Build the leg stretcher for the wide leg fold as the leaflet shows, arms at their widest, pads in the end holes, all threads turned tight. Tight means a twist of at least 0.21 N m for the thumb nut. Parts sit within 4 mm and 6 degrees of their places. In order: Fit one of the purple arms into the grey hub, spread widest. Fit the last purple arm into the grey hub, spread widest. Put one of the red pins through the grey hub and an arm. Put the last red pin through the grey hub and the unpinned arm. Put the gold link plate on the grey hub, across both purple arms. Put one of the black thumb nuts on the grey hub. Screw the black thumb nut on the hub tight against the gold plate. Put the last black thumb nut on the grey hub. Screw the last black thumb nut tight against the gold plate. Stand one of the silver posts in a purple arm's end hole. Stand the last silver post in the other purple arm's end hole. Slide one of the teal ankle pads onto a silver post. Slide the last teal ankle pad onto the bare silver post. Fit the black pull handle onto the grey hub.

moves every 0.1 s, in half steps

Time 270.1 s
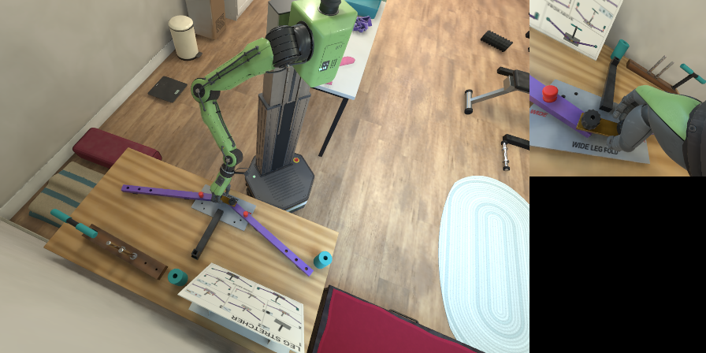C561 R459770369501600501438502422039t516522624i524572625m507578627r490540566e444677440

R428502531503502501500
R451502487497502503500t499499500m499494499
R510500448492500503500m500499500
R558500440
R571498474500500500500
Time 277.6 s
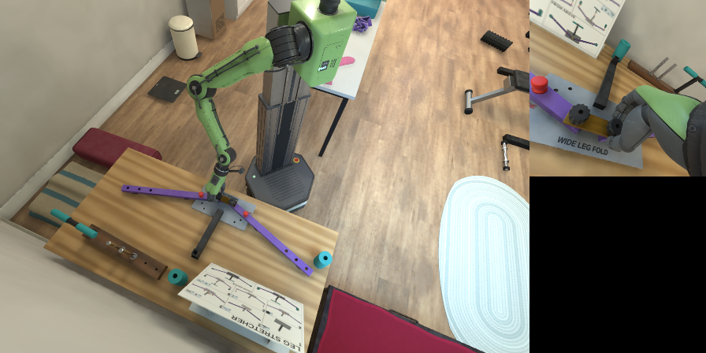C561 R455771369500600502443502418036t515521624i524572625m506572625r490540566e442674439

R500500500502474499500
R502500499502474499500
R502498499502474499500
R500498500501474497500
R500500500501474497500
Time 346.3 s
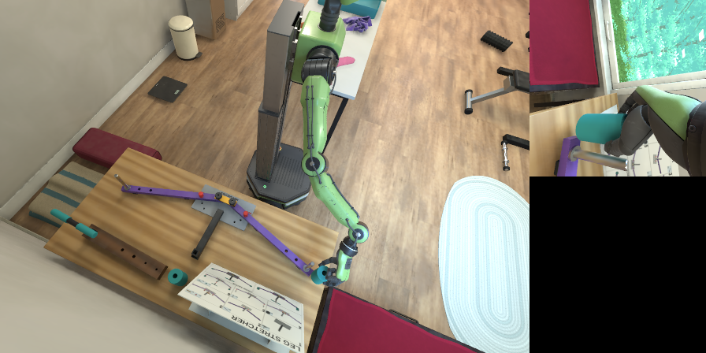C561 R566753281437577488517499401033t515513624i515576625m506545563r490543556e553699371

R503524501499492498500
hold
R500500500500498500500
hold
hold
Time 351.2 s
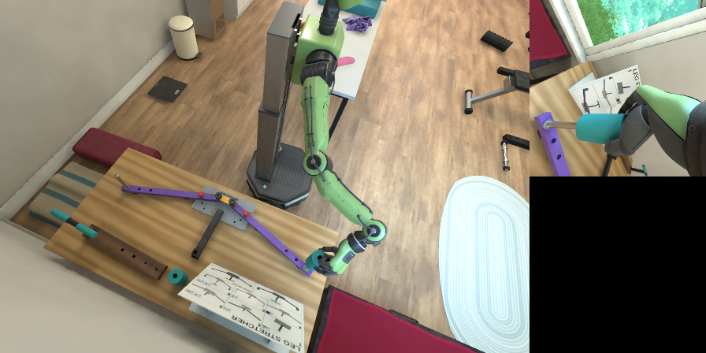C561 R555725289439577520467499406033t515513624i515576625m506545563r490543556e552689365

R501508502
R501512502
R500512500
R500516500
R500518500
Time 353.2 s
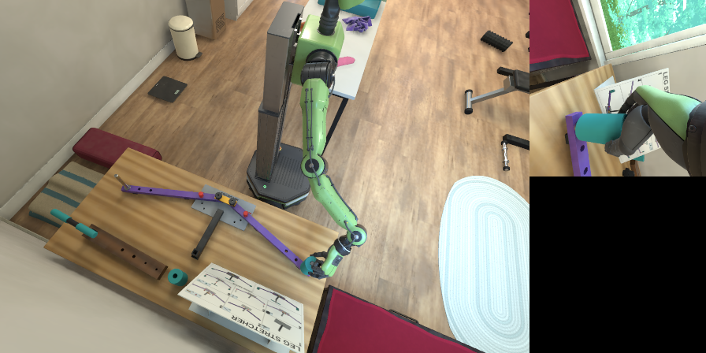C561 R555755289437577511481498402033t515513624i515576625m506545563r490543556e553701370

R503524501500492500500
hold
hold
R500502500
hold
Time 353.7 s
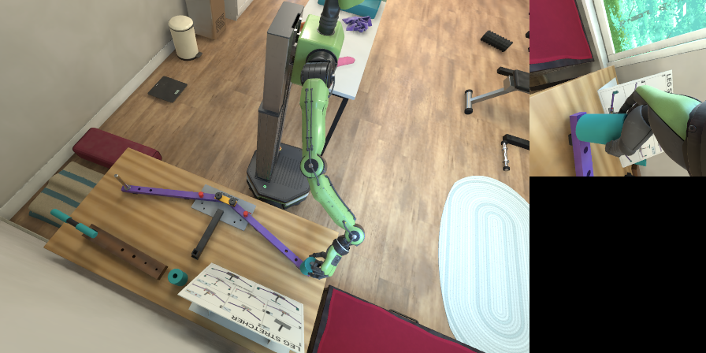C561 R555757289437577509483499401033t514513624i515576625m506545563r490543556e552702371

hold
Rt502519497i502482496
Rt501506499i501494499
Rt500499500i500501500
Rt500498500i500502500
Rt500497500i500503500
Rt500496500i500504500
Rt501490500i500513500m500498504r500498504
Ri500513500m500499505r500499505
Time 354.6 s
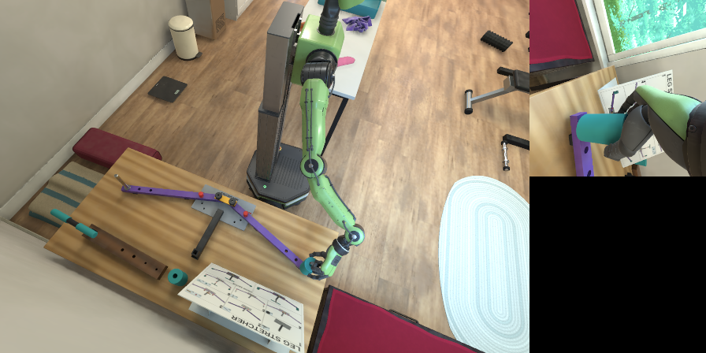C561 R555757289437577510483499401046t514504624i514587625m506544565r490542558e552702371

Rt501494500m500499510r500499505
Rm500500509r500499506
R502498499m500501510r500499505
R506484498500502500500t500501500m500501505r500499504
R509470497500504500500
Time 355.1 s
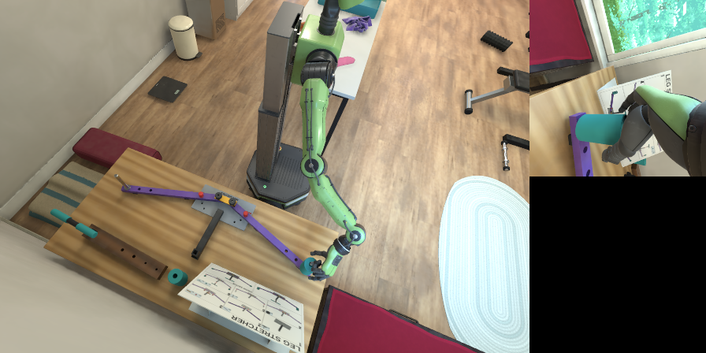C561 R556755289437577510483499402052t515501624i515593625m506544577r490540565e552702371

R511458496m500500499
R515456499500502500500m500500497
R515454499500502500500
R517452501
R535452509507494502500
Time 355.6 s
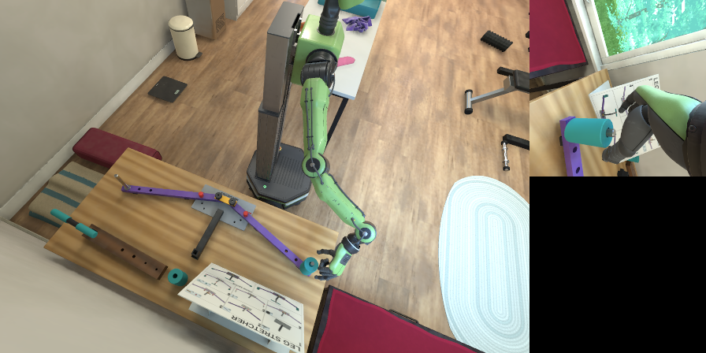C561 R560743289437577511481499402052t515501624i515593625m506544575r490540566e553698369

R558456522514484504500
R588472542521470506500
R606488557525460506500
R615502566527454506500
R614506569527452504500
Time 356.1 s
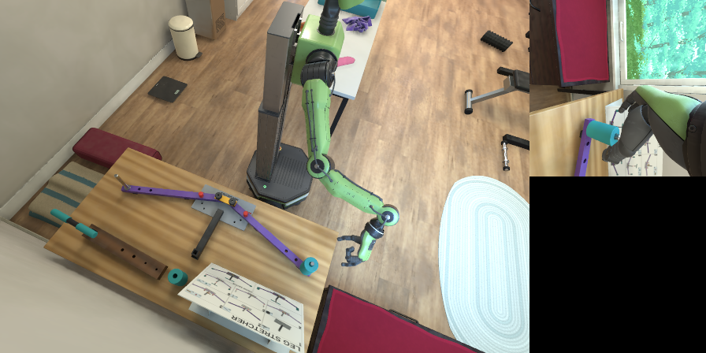C561 R585738302431572505513519403052t515501624i515593625m506544574r490540566e559702371

R614510569526452502500
R612512570523450501500
R612514570521450499500
R612512570518450498500
R612510570515450495500
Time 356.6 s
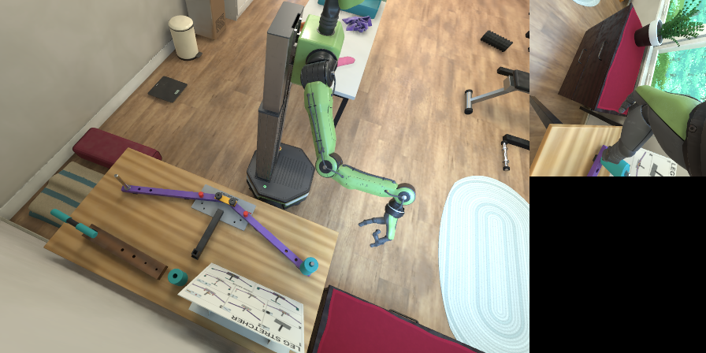C561 R614741319433573487553536423052t515501624i515593625m506544574r490540566e570710379

R613512572513448496500
R611512572511448494500
R611512572508448493500
R609510573506450492500
R607508572505452490500
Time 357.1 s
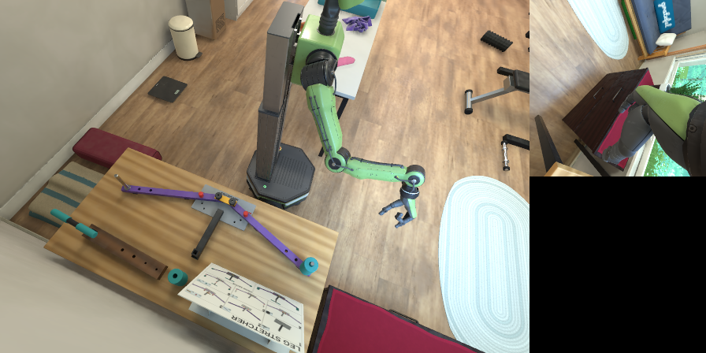C561 R642744337448578465583536459052t515501624i515593625m506544574r490540566e583718390

R596506565503456490500
R582506557501462491500
R561504543500472494500
R542504530501482496500
R522502516499490496500
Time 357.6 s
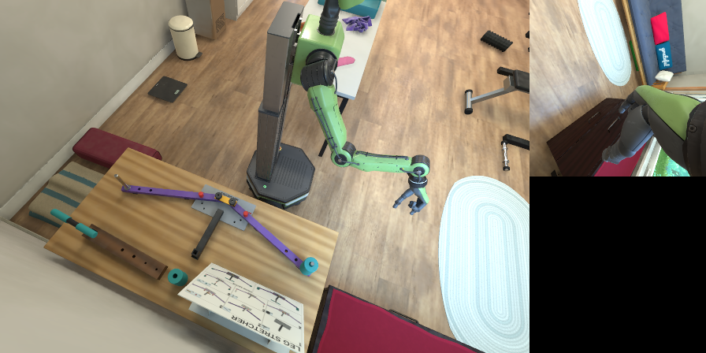C561 R659745348464581453593532482052t515501624i515593625m506544574r490540566e591720399

R509502508499496498500
hold
hold
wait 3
R500502500
hold
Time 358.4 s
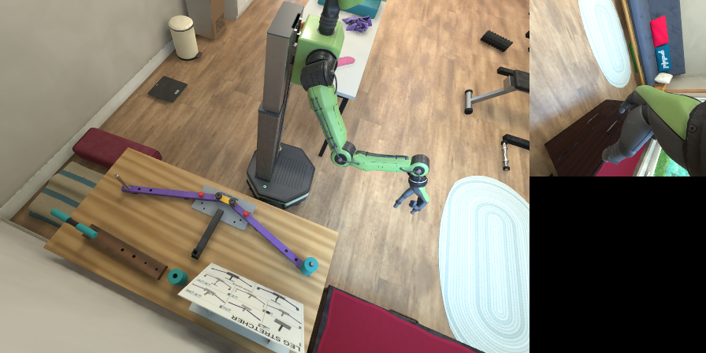C561 R660746349465581453594531483052t515501624i515593625m506544574r490540566e591721399

hold
hold
B500500504
B500500515
B500500533
R503500501 B500500550
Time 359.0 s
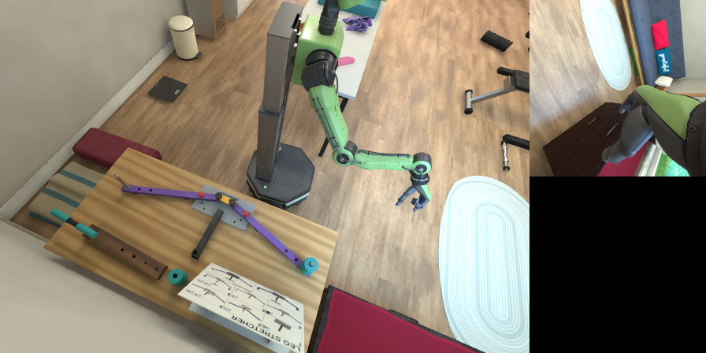C561 R666746353467581451594531487052t515501624i515593625m506544574r490540566e595721401

R503498503 B500500562
R503498503 B500500569
B500500572
R500500500500500500500 B500500569
B500500562
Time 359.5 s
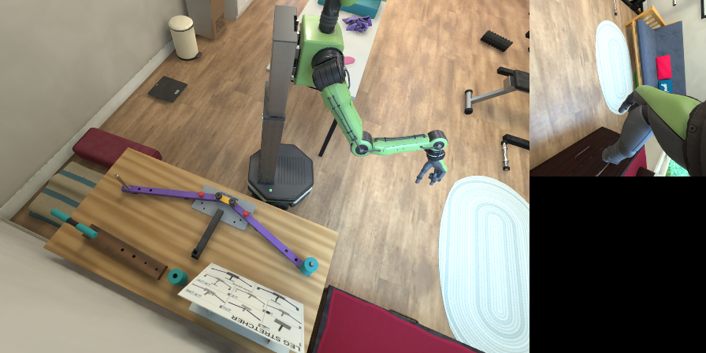C561 R696746386479581445595531510052t515501624i515593625m506544574r490540566e615721415

B500500550
B500500535
R497500499 B500500517
B496500505
R499500496 B489500499
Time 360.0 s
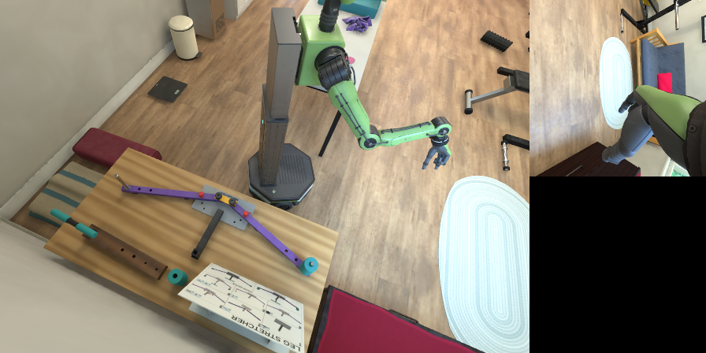C561 R706746403485581443593531520052t515501624i515593625m506544574r490540566e623721423

R497498499 B478500499
B468500500
B457500501
B449500501
B442500501
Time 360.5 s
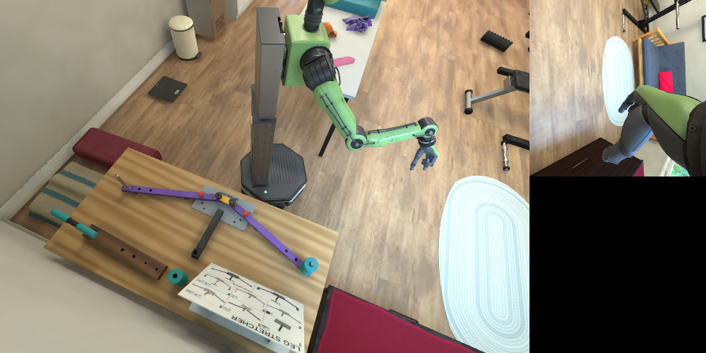C561 R688746401485581443593531520052t515501624i515593625m506544574r490540566e605721421

B437500501
B432500501
B430500501
B429500501
B430500500
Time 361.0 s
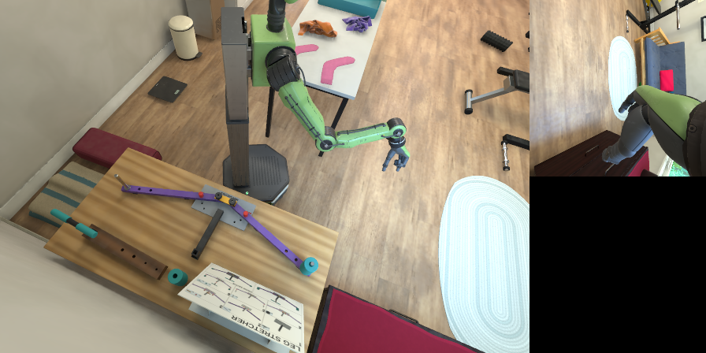C561 R657746398486581443593531521052t515501624i515593625m506544574r490540566e570721418

B432500500
B436500501
B442500501
B449500501
B457500500
